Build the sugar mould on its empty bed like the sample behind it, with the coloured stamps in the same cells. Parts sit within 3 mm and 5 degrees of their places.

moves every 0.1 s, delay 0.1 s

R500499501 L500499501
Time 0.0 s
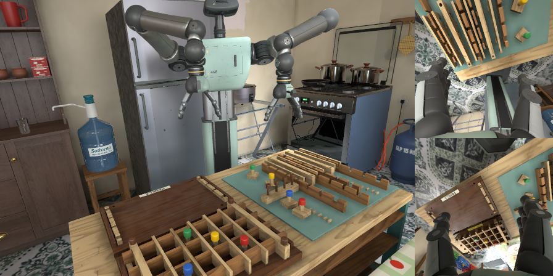C519 R487556494500600500599500512126t500425645i523574647m500574647r477574647e430462537 L578573529499600500401499488126t500576645i523426647m500426647r477426647e636474567

R497499502 L500499502t500496500i500504500m500504500r500504500
R493499504 L501499502t500493500i500507500m500507500r500507500
R485499507 L503499504t500490500i500510500m500510500r500510500
R476499510 L505499506t500489500i500511500m500511500r500511500
R469499512 L507499507t500490500i500511500m500511500r500511500
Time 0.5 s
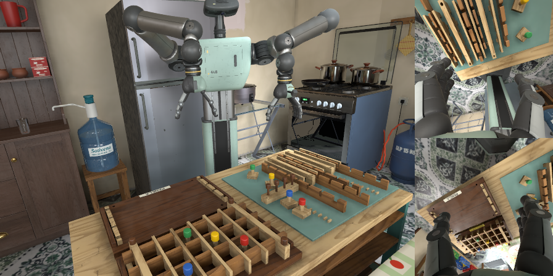C519 R483556495500600500599500512126t500425645i523574647m500574647r477574647e426463538 L579573530499600500401499488115t500568645i523435647m500435647r477435647e637474568

R464499514 L509499508t500492500i500511500m500511500r500511500
R466500513 L508499507t500494500i500511500m500511500r500511500
R472499511e480501514 L507500506t500494500i500511500m500511500r500511500
R480499508 L506500505t500494500i500511500m500511500r500511500
R488499505 L504500503t500492499i500511500m500511500r500511500
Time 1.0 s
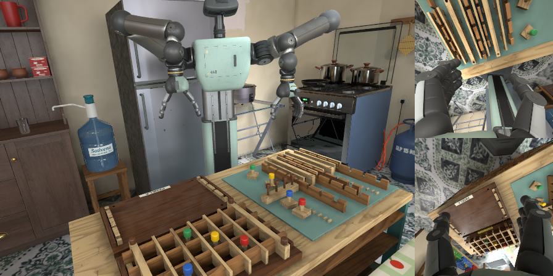C519 R466556501501600500599500512126t500425645i523574647m500574647r477574647e411464547 L583573533499600500401499488089t500557646i523451647m500451647r477451647e640475572

R494500503 L502500502t500491499i500511500m500511500r500511500
Lt500491500i500512500m500512500r500512500
L500499501t500490500i500512500m500512500r500512500
Lt500490500i500512500m500512500r500512500
Lt500490500i500512500m500512500r500512500
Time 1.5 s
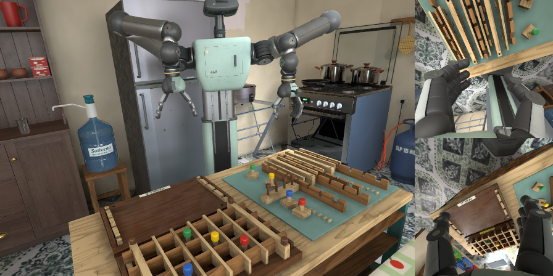C519 R463556502500600500599500512126t500425645i523574647m500574647r477574647e409465549 L584573533499600500401499488061t500546645i523467647m500467647r477467647e641476573

Lt500490500i500512500m500512500r500512500
Lt500489500i500512500m500512500r500512500
R500498502 L500499502t500488500i500506500m500506500r500506500
Lt500488500i500505500m500505500r500505500
Lt500487500
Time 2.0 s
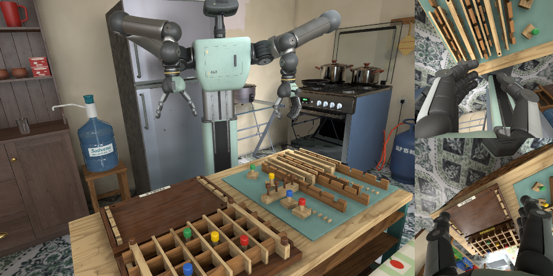C519 R463556502500600500599500512126t500425645i523574647m500574647r477574647e409465549 L584573534499600500401499488032t500532645i523482647m500482647r477482647e641475573

Lt500487500
Lt500493497i500505498m500505498r500505498
R500498501 L500498501t500498500i500501500m500501500r500501500
R500493501e502494499 L500493501t500498500e499493499
R500486501e502487499 L500486502t500495499i500501500m500501500r500501500e499486499
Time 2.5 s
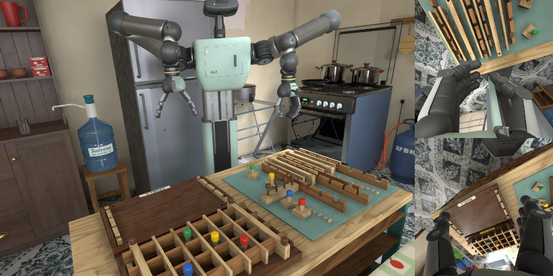C519 R463555502500600500599500512126t500425645i523574647m500574647r477574647e409464549 L584572534499600500401499488017t500520644i523486646m500486646r477486646e641475573

R500483502e501483498 L499483502t500488496i500505498m500505498r500505498e499483498
R500486502e501486498 L500486502t500498500i500499500m500499500r500499500e499486498
R500493501e502493498 L500492501
hold
hold
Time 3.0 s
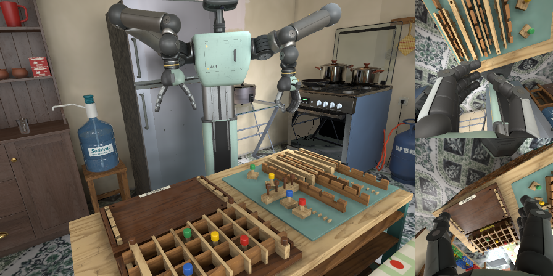C519 R463549503500600500599500512126t500425645i523574647m500574647r477574647e409458549 L584566534499600500401499488012t500516644i523485646m500485646r477485646e641468573

hold
R500498502
hold
B504494496
B512484488
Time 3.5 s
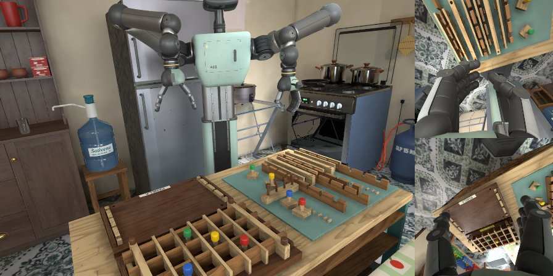C519 R463549503500600500599500512126t500425645i523574647m500574647r477574647e409458549 L584566534499600500401499488015t500517645i523484647m500484647r477484647e641468573

B521472480
B527462473
B532454468
B533452466
B533453466
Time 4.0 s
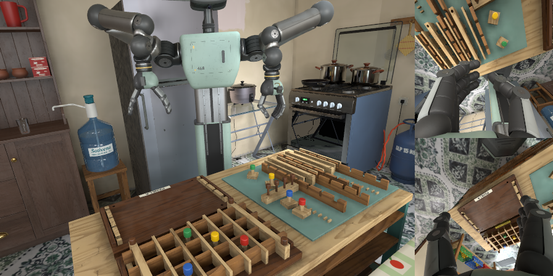C519 R434550492500600500600500503126t500425645i523574647m500574647r477574647e388458545 L557566512499600500400499497015t500517645i523484647m500484647r477484647e621468550

B528460471
B523467476
B514479485
B507491493
B506494495
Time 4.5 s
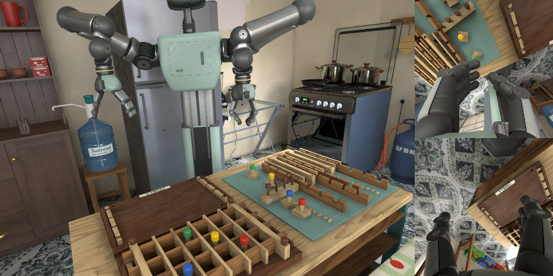C519 R405550486501600500600499494126t500425645i523574647m500574647r477574647e361458542 L529566495500600500400500506015t500517645i523484647m500484647r477484647e595468524

B514488489
B524476481
B534466473
B539459469
B542457466
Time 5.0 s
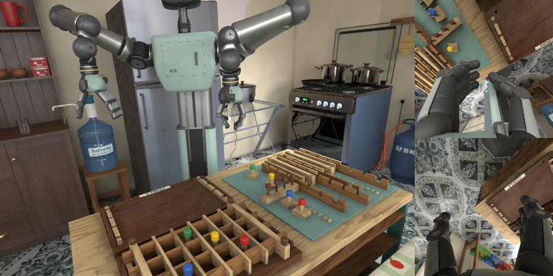C519 R388549481499600500599501487126t500425645i523574647m500574647r477574647e348458539 L512566482499600500401499512015t500517645i523484647m500484647r477484647e579468509

B540459468
B536464471
B528471477
B519480484
B508491492
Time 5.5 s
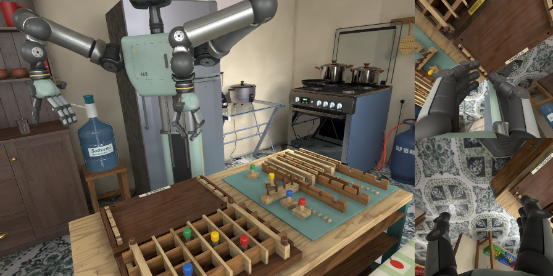C519 R352549474500600500597500477126t500425645i523574647m500574647r477574647e319458537 L476566461500600500403500523015t500517645i523484647m500484647r477484647e546468480

hold
hold
hold
hold
hold
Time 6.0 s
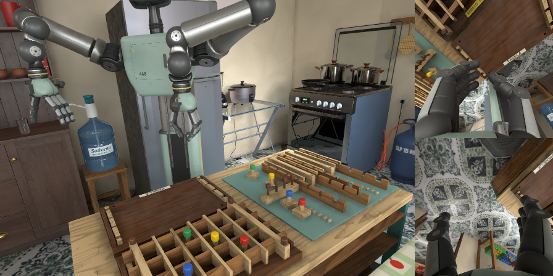C519 R352548474500600500597500476126t500425645i523574647m500574647r477574647e316458537 L476566461499600500403499524015t500517645i523484647m500484647r477484647e542468477

hold
hold
hold
hold
hold
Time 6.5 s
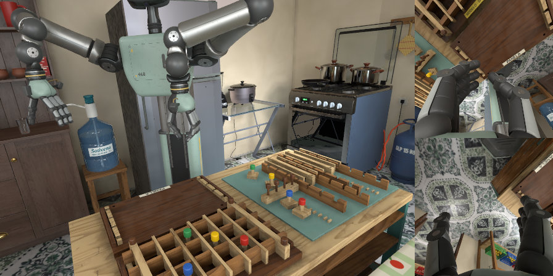C519 R350549474500600500597500476126t500425645i523574647m500574647r477574647e316458537 L474566460499600500403499524015t500517645i523484647m500484647r477484647e542468477

L500501500
L498504500502499502500
L497509500504498505500e505516498
L497514499506497507500e511524498
L498519498508496509500e514530499
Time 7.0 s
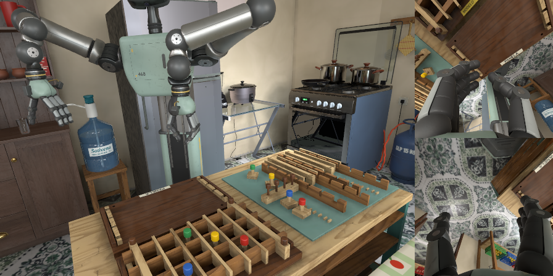C519 R350549474500600500597500476126t500425645i523574647m500574647r477574647e316458537 L473569460495600505403494522015t500517645i523484647m500484647r477484647e543471477

L501522496509495510500e515533501
L505526494508493510500e520535505
L510528494508492510500e522536509
L515528494507491510500e522534513
L519528494506491508500e520531513
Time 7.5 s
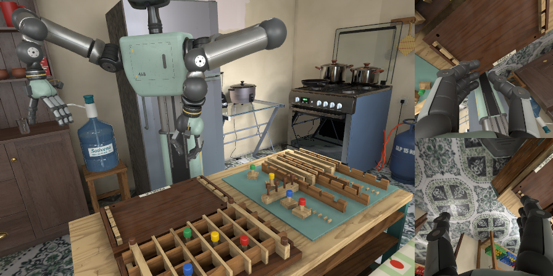C519 R351549474500600500597500476126t500425645i523574647m500574647r477574647e316458537 L475582457475595518404474507015t500517645i523484647m500484647r477484647e553489479

L522526495505491507500e518525514
L521522497504492505500e514519512
L518516498502494503500e510512510
L512511499501496501500e505509506
L505505500
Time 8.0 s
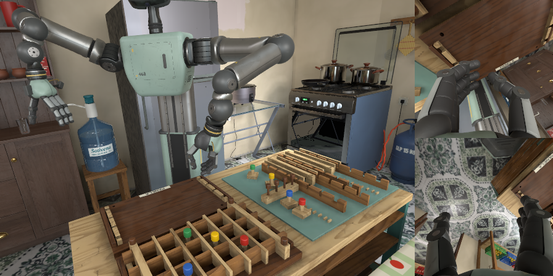C519 R351549474500600500597500476126t500425645i523574647m500574647r477574647e316458537 L485594454463590521407464491015t500517645i523484647m500484647r477484647e562501487

hold
hold
hold
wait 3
L503502501500499501500
L509507500501497502500
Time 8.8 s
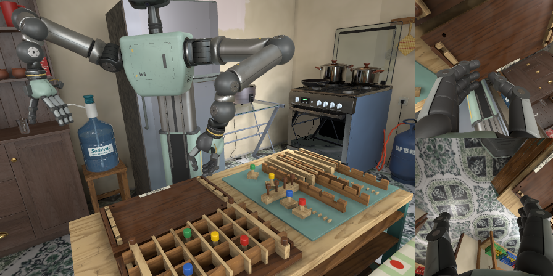C519 R351549474500600500597500476126t500425645i523574647m500574647r477574647e316458537 L486595454463590521407464490015t500517645i523484647m500484647r477484647e563502487

L519514500502495502500
L529521500502493502500e510512513
L540527502502491502500e514514519
L551532504501489501500e517513525
L560532507501489500500e517511528
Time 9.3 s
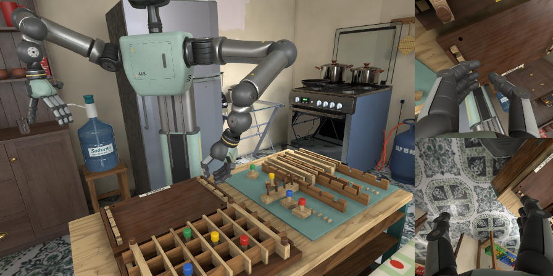C519 R351549474500600500597500476126t500425645i523574647m500574647r477574647e316458537 L498605453457588520410461479015t500517645i523484647m500484647r477484647e568507494

L567530511500489499500e516505526
L569527514500490497500e514502526
L570523517499491495500
L560516517499493495500
L557513519500493495500i500490502
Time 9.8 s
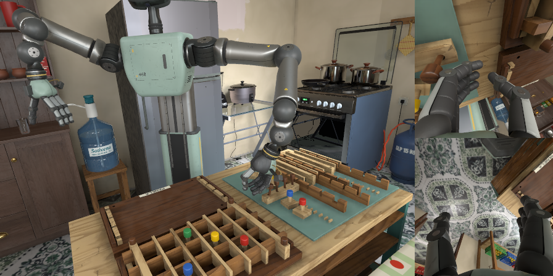C519 R351549474500600500597500476126t500425645i523574647m500574647r477574647e316458537 L531620457457589511414463464015t500517645i523493645m500484647r477484647e576509508

L541509513500495498500i500487502
L521504506500497500500i500491501
Li500496501
Li500493502
Li500491502
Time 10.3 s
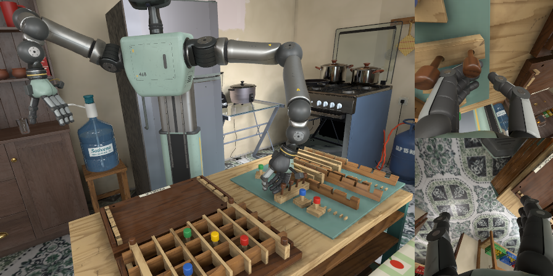C519 R351549474500600500597500476126t500425645i523574647m500574647r477574647e316458537 L548624463461592509415468458015t500517645i523489645m500484647r477484647e579508514

Li500490502
L505500501i500489502
L513502504500499499500
L529504509500497497500i500488503
L551506518500495495500i500486503
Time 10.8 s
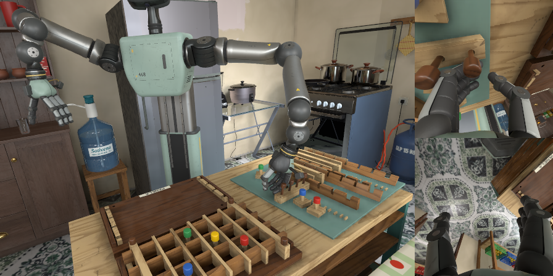C519 R350549474500600500597500476126t500425645i523574647m500574647r477574647e316458537 L549624463462592509415468458015t500517645i523490645m500484647r477484647e579508514

L570505526499494495500i500486503
L579500530498494493500
Re500500498 L592493536499494489500i500492501e506483518
L595484536499496486500e505479516
L603475541499498484500i500494501e502474515
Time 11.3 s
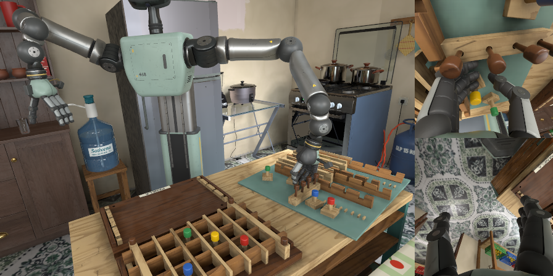C519 R351549474500600500597500476126t500425645i523574647m500574647r477574647e316458537 L584625476473596504416479450015t500517645i523482647m500484647r477484647e583502524

L601467539499499484500i500491502e502474513
L580468534500500487500i500493502e500480507
L566464527500501488500i500504499
L545468520501501490500i500506499
L527476512500501493500
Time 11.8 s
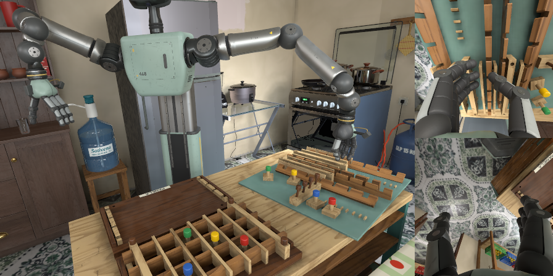C519 R352549474500600500597500476126t500425645i523574647m500574647r477574647e316458536 L632610495499600503414501449015t500517645i523479648m500484647r477484647e583489530

L512488506500501496500
hold
hold
hold
hold
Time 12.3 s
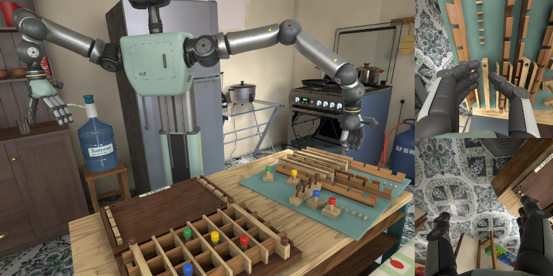C519 R351549474500600500597500476126t500425645i523574647m500574647r477574647e316458536 L640603498506600504414507450015t500517645i523484647m500484647r477484647e583486532

hold
L498498501
L497498501
hold
hold
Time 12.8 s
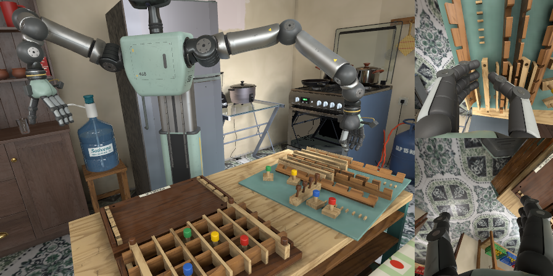C519 R351549474500600500597500476126t500425645i523574647m500574647r477574647e316458536 L639603498506600504414507450015t500517645i523484647m500484647r477484647e583486532

L499499501
hold
L499499501
L499502501
L499508501
L499516501
L499522501
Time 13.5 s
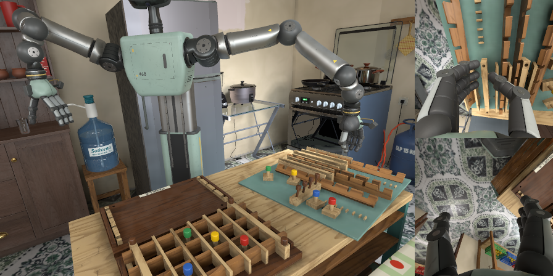C519 R351549474500600500597500476126t500425645i523574647m500574647r477574647e316458536 L639605498506600503414507450015t500517645i523484647m500484647r477484647e583487531

L499524501
L499521502
L498515502500501499500
L498508501
hold
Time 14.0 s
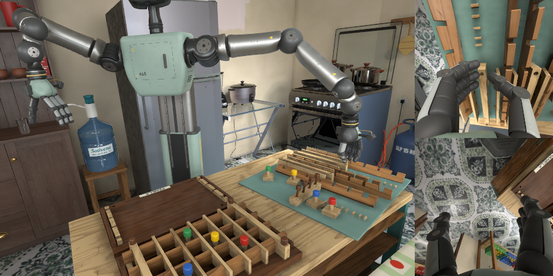C519 R351549474500600500597500476126t500425645i523574647m500574647r477574647e316458536 L639617497506600504414507450015t500517645i523484647m500484647r477484647e583495528

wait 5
L500499501
hold
hold
L497495500
L493491497
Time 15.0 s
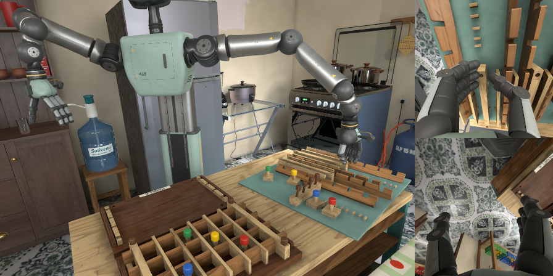C519 R351549474500600500597500476126t500425645i523574647m500574647r477574647e316458536 L639618497507600504413508450015t500517645i523484647m500484647r477484647e583495527

L483489491500499500500
L472491484499497500500
L464494479499495500500
L460497476500494500500
L459500476500494500500
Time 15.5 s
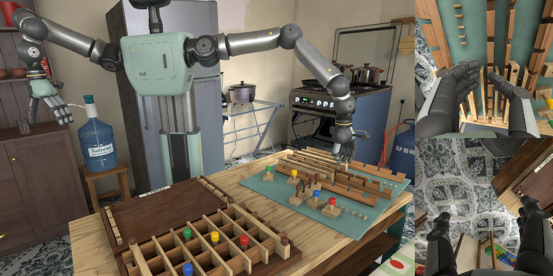C519 R351549474500600500597500476126t500425645i523574647m500574647r477574647e316458536 L628614490507600503416507447015t500517645i523484647m500484647r477484647e583490530

L460502477500494500500
L465504480500495500500
L473505485
L483506491
L491506496
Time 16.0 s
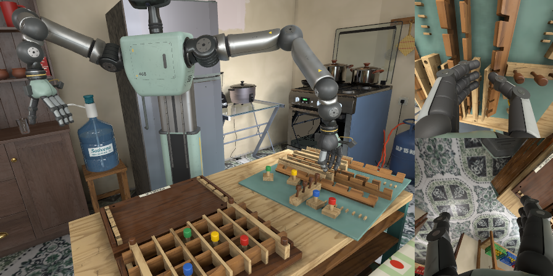C519 R351549474500600500597500476126t500425645i523574647m500574647r477574647e316458536 L609615479507600504421508439015t500517645i523484647m500484647r477484647e583492527

L496504499
hold
hold
hold
L499505502
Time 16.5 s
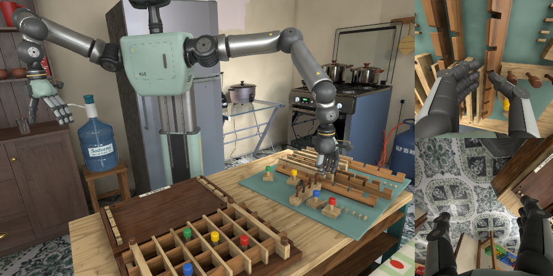C519 R351549474500600500597500476126t500425645i523574647m500574647r477574647e316458536 L606617477507600504421508439015t500517645i523484647m500484647r477484647e583494526

L499510502499499500500
L499511502
L500508502
L500505501
L498505500
